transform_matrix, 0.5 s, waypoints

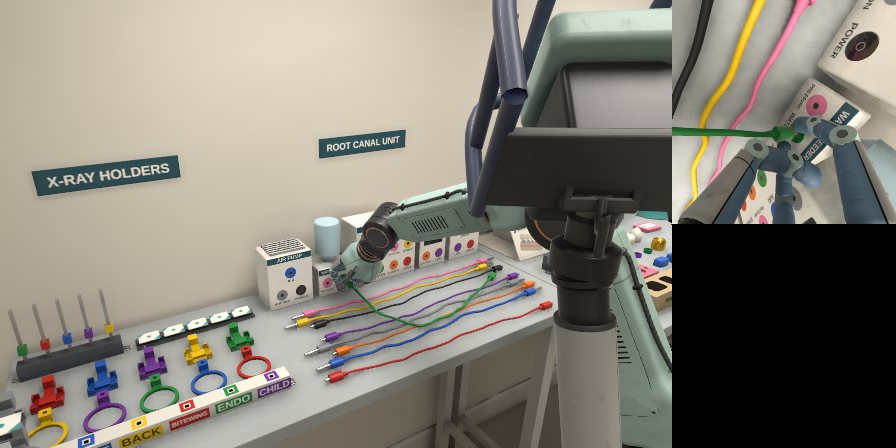R 632 116 41, 62 -1 -78, 78 0 62, 31, tips 0 28 102, 18 10 147, -18 10 147. Base. Camera -197 583 553, 83 -44 -36, -47 -88 -2
matrix: 0.006 0.782 0.623 0.632 1.000 -0.002 -0.008 0.116 -0.005 0.623 -0.782 0.041; gripper: 0.031; thumb: 0.000 0.028 0.102; index: 0.018 0.010 0.147; middle: -0.018 0.010 0.147
base: 0.000 0.000 0.000

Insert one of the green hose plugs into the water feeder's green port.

matrix: 0.005 0.785 0.619 0.606 1.000 0.004 -0.013 0.114 -0.013 0.619 -0.785 0.037; middle: -0.019 0.010 0.146
